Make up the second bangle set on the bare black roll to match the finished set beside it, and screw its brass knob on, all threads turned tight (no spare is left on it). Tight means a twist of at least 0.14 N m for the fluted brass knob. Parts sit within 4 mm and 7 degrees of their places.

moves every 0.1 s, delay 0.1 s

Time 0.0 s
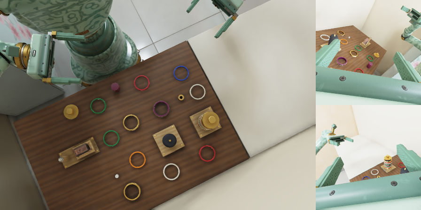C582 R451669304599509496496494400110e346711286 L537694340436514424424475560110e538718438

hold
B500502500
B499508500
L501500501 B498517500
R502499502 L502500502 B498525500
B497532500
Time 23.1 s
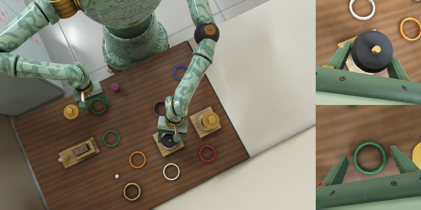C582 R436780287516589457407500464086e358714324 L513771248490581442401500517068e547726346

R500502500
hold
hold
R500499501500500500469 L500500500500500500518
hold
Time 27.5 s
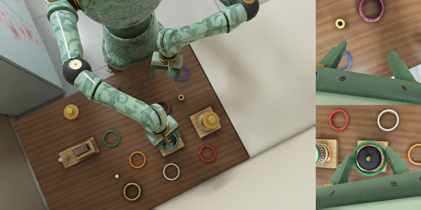C582 R514755248530589465424500435067e436705306 L509759313493592461401500516086e578710364

R500535501
R500528500
R500519500
R500511501
R500506501500500500519
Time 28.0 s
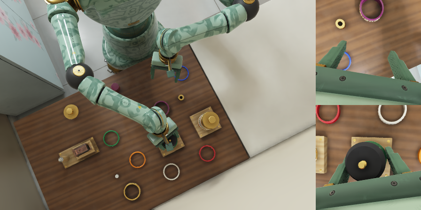C582 R514770248530589465424500435067e436713304 L509759313493592461401500516086e578710364

hold
hold
hold
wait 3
R494493507 L501491500
R487486514 L503481498500498500500
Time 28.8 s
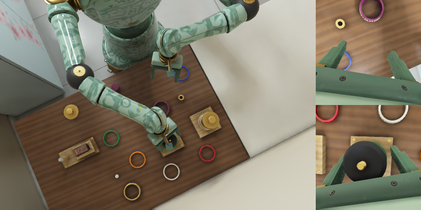C582 R514771248530589465424500435086e436714304 L509759313493592462401500516086e578710364

R476478517500502500500 L508472492500496499500
R466473518501505500500 L514468486499495499500
R459471515501508500500 L522469479499494500500
R455471511502509501500 L527473474499493500500
R453473507502510501500 L529477473499493500500
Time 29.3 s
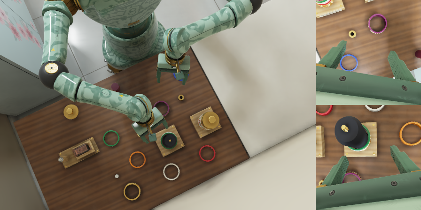C582 R498758256527589463419500442086e418703303 L517744305497592460400500507086e578703366

R451473505502511501500 L527482474499494500500
R451473504502511502500e464480511 L521487480499495500500e499496500
R451473503502510502500e466481513 L514491487e499499499
R452475502502509501500 L507495493
R455475501502508501500
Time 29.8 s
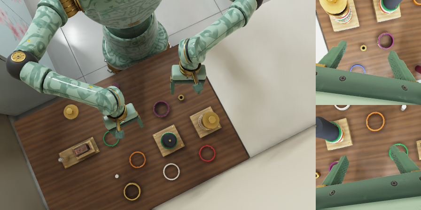C582 R472744258519590461409500458086e397693308 L528737294500591460400499499086e578700367

R464481501502506501500
R476487501501503501500
R487494500
hold
hold
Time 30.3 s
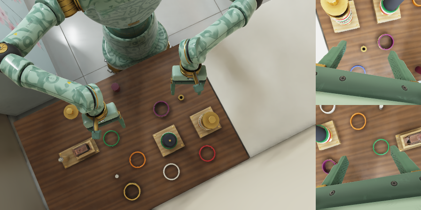C582 R459737259515591461407500464086e386690313 L528737294500591459400500499086e578700367

hold
hold
B502502500
B505504500
B508506500
L501500500 B510508500
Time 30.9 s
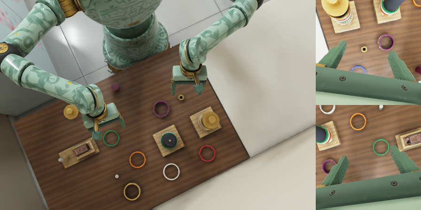C582 R459737258515591461407500464086e387690312 L529737293500591459400500499086e579700366

B512509500
B514511500
B516512500
B517513500
B518514500
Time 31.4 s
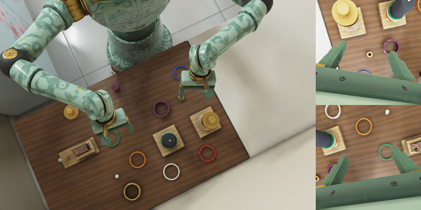C582 R467737254515591461407500464086e394690308 L537737288500591459400500499086e586700361

B519515500
R500499501 B519515500
B519515500
B519514500
B518514500
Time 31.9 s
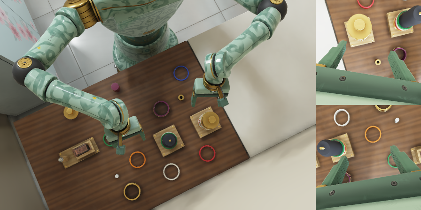C582 R478737247515591462407500464086e405690301 L548737282500591459400500499086e597700355

B517513500
B516512500
B514511500
B512510500
B509508500
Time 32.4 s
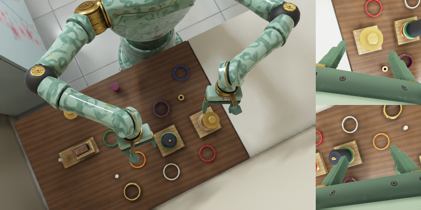C582 R487737241515591462407500464086e415690295 L557737276500591459400500499086e607700349

B507505500
B505503500
hold
hold
hold
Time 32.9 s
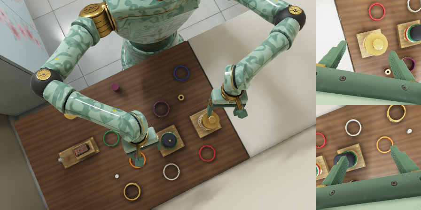C582 R491737239515591462407500464086e418690293 L561737273500591459400500499086e610700347

hold
hold
R492504503500503500500 L489498502500501500500
R482510506500506500500 L476498505499503500500
R470517508501509500500 L462500507498506500500
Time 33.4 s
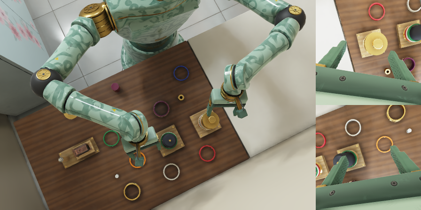C582 R490738239514591461406500466086e417691293 L559737274500591459400500500086e610700346

R463522511501512500500 L452504508498509500500
R459526512501514500500 L447509509498512501500
R457527513501515500500 L446514509498514501500
R457528513501515500500 L448519509497514501500
R459529512501515500500 L449524509497515501500
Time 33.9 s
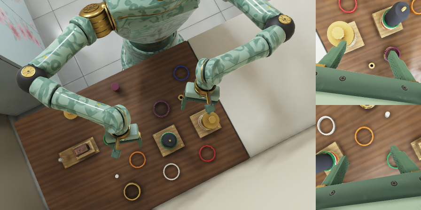C582 R470750245506592460401501488086e402698299 L534740278492590457402500518086e600701338

R462531511502515501500 L452530508497515501500
R467531510502513501500 L457534507497514501500
R477526508501510501500 L464538507497512501500
R487519505500507500500 L471540506498510501500
R495511502500504500500 L482534504499507501500
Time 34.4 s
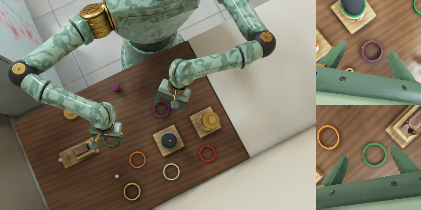C582 R452766250495592462401500513086e391708305 L510757282480587456409500542086e589712330

L492525501499504501500
L497513501
L499504501
hold
hold
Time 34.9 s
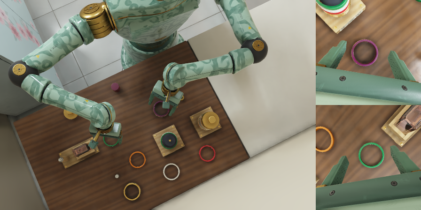C582 R451769251494592462401500516086e391709305 L504768283476587456413500549086e587719328

L502512500
L502525499
L501529499
L501526500
L500517501
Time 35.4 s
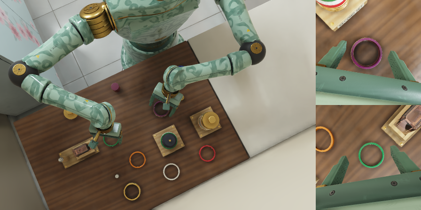C582 R451769251494592462401500516086e391709305 L505777283476587457413500549086e587725328

L500509501
hold
hold
L500499500500500499469
hold
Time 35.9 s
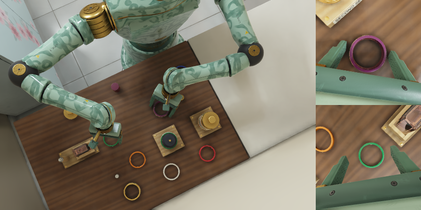C582 R451769251494592462401500516086e391709305 L505782283475587457413500549086e587728328

hold
hold
L500497501
L500488500
L501477499
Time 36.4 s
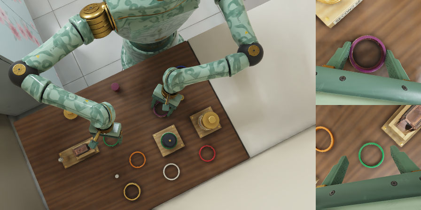C582 R451769251494592462401500516086e391709305 L505782283476587457413500549069e587727328

L502463495
L503453488
L504449480
L505451474
L507457467499500501500
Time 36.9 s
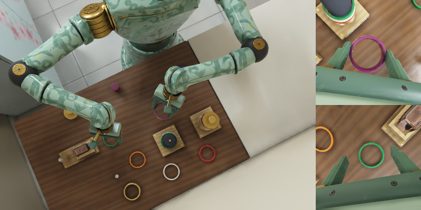C582 R451769251494592462401500516086e391709305 L506762277476587457413501549069e586716328

L509463460
L510473455
L511482454
L509493462499500500500
L507500474
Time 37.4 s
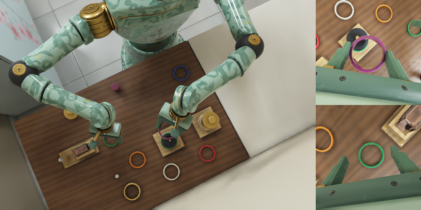C582 R451769251494592462401500516086e391709305 L511745255476587457413500549069e578708327

L504502487
L501501496
hold
hold
hold
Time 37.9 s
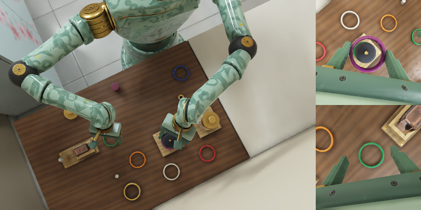C582 R451769251494592462401500516086e391709305 L513745248476587456413500549069e573709326

hold
L500508500
R500500501 L500518500
R500507501e501499500 L500527500
R499516501 L500532500
R500522501 L500534500
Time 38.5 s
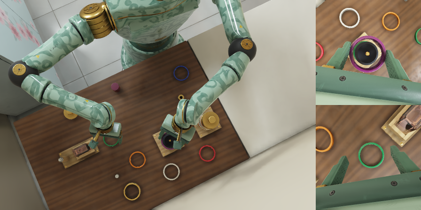C582 R451770251494592462401500516086e391709305 L513752248476587456413500549069e574713325

R500525501 L500532501
R500521500 L500525501
R500514501 L500517501
R500507501 L500509501
R500503501 L500504501
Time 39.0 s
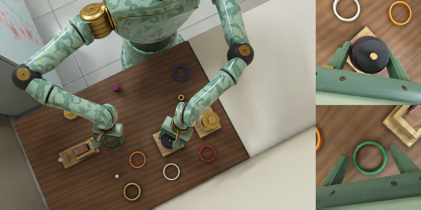C582 R450782251494592462401500516086e391712303 L513767248476587456413500549069e576722325

R500501500 L500501500
hold
hold
R500499501500500500469 L500499501500500500517
hold
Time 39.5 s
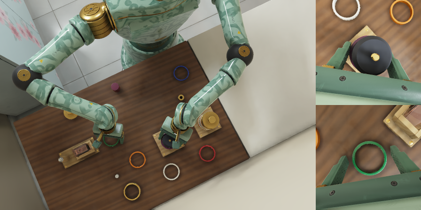C582 R450783251494592462401500516086e392713303 L513769248476587456413500549069e575722325

hold
hold
R500498501 L501499502
R500492502500499500500 L504493508
R503483503500497500500 L508486517
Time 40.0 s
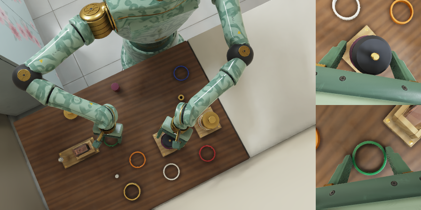C582 R450783251494592462401500516069e392713303 L513769248476587456413500549086e576722325

R513474505500493500500 L513482531501499499500
R524467506500490501500 L515483543503497499500
R535465505500487501500e518478490 L515487550503496499500
R543466502500486500500e524476486 L514491553504496499500
R546468499500486500500e529478484 L513495555505495498500
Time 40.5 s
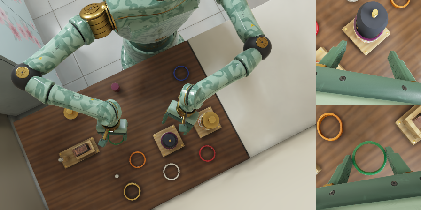C582 R460769253499592462400500501069e395706302 L519761265478588457411500546086e591716330

R548470498500485500500e531479485 L511497556505495498500
R549472497500485499500e533481486 L510498557505495498500
R549473497500485499500 L511499557505495498500
R549475496500486500500 L510500555505495498500
R550477496500486500500 L509501552504496498500
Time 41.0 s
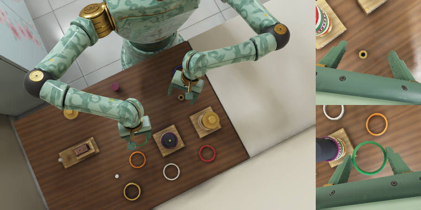C582 R486753251509593463403500474069e412695294 L526759295484591461407500537086e603710338

R551480496499486499500 L507501541503498499500
R548484496499486499500 L504500528502499499500
R536494497500489499500 L502500515
R522502497500493499500
R510504498
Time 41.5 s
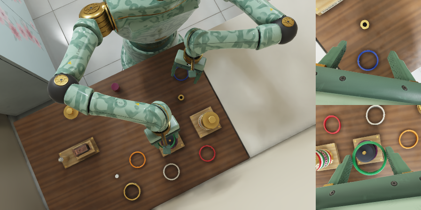C582 R511744249518593467413500451069e432691288 L529759313488592464406500533086e608708342

R503501500499499500500 L499499501501500500500
hold
hold
R499500500 L500500500
hold
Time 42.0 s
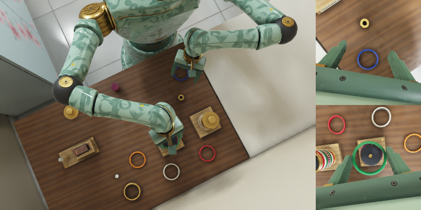C582 R514745248519592467414500449069e434692288 L529759314488593465406500533086e608708342

hold
R499500500 L499500500
hold
hold
L500500501
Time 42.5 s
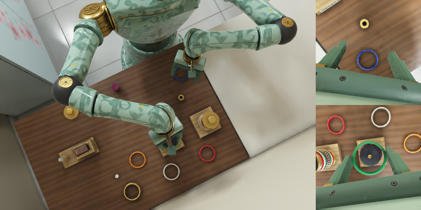C582 R514746248519592467414500449069e434692288 L529760313488593465406500533086e607708341

hold
R500504501
R500514500
R500526500
R501534500
R500532500500500499500
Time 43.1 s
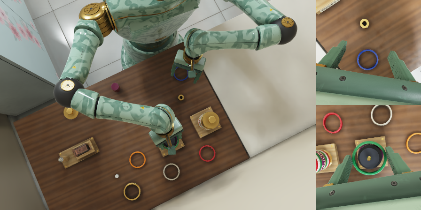C582 R514754248519592467414500449069e434695286 L529760314488593465406500533086e607708341

R500525501e500509497
R500516501e501505498 Le499504499
R500508501
R500504500500500500517
hold
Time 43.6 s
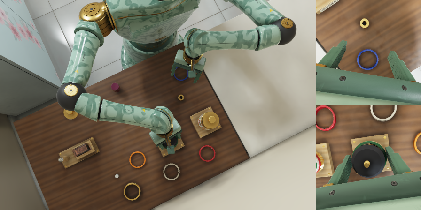C582 R514764248520592467414500449069e434700285 L529760314488593465406500533086e607709341

hold
hold
R500500501
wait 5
R500499501
hold
hold
R498489504
R496478506
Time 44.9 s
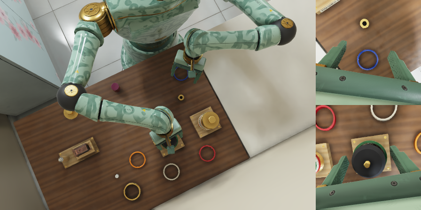C582 R514764248520592467414500449086e434700284 L529760313488593465406500533086e607709341

R495468499500503500500
R497466487500506500500
R501478469500509501500
R504494454500512501500
R506511449500513500500
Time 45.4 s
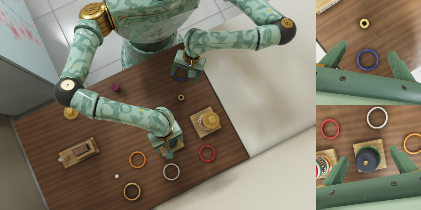C582 R513751243517592466410500456086e436695286 L529760314488593465406500533086e607709341

R506522452500513500500
R505531458499512500500
R505536466498510500500
R503532477498507500500
R502524488499505500500
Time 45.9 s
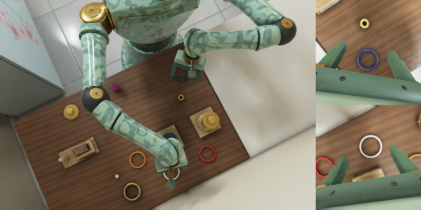C582 R516763219508593464403500477086e454705283 L529760313488593465406500533086e607709341

R501513495
hold
hold
hold
R499511500
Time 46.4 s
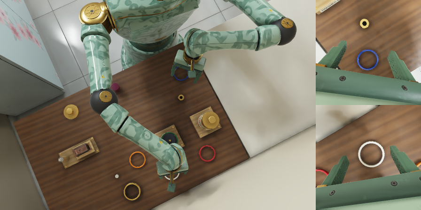C582 R516770215507593463402500481086e457710282 L529760313488593465406500533086e607709341

R499523499500500499500
R499528499
R499524500
R500516501
R500508500
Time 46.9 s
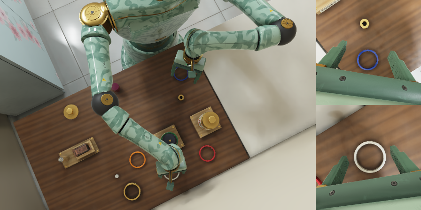C582 R516781215507593463402500481086e457716281 L529760313488593465406500533086e607709341

hold
R500500501
R500499501499500500469
hold
R500499500500500500500
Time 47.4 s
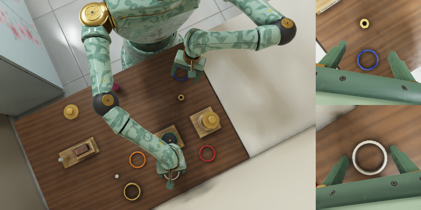C582 R516783215507592462402500481077e457718281 L529760313488593465406500533086e607709341

hold
R500498501
R499488501
R499476501
R500462504500498500500
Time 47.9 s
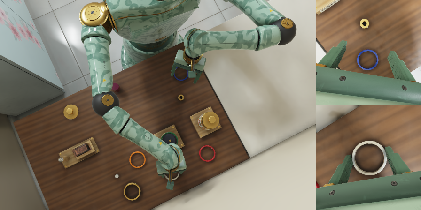C582 R516781215507592462402500481068e457716281 L529760313488593465406500533086e607709341

R500452508500495500500
R499449517500492500500
R497452527500489500500
R497457536501487501500
R497464542501486501500
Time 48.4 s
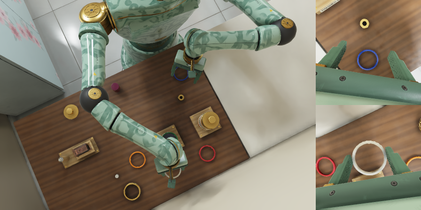C582 R515758222512592462405500470068e449702283 L529760313488593465406500533086e607709341

R497474547501487500500
R496483548501489500500e475482509
R496493540501492500500
R498500529501495501500
R499502515
